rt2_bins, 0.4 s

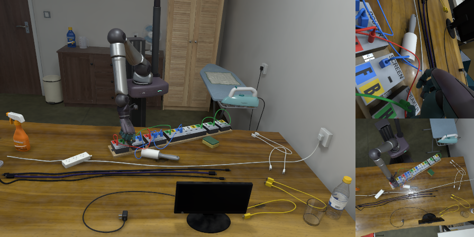R 420 -262 833, -17 -29 -94, 91 32 -26, 25, tips 18 19 106, 17 74 108, 6 43 74, -10 40 66, -21 39 60. Base. Camera 1704 -733 1647, -76 48 -43, 51 86 7

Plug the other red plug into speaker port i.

0 128 129 127 128 128 128 190 130 128 128 128 128 128 128 128 128 128 128 128 128 128 128 128 128 128
